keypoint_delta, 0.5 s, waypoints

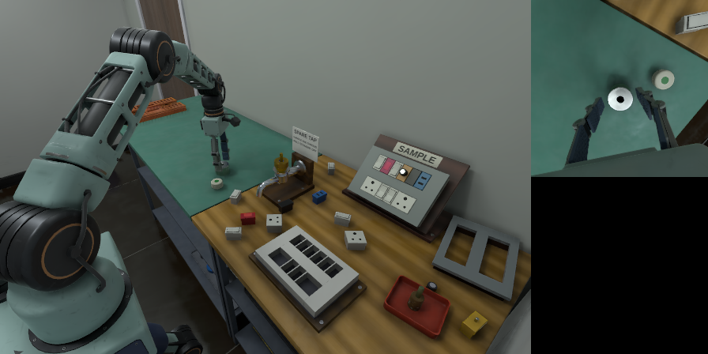R -182 509 882, 1 100 0, -20 1 -98, 72. Base. Camera 560, -2 55 83, 100 4 0

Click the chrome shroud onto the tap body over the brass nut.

R500523499
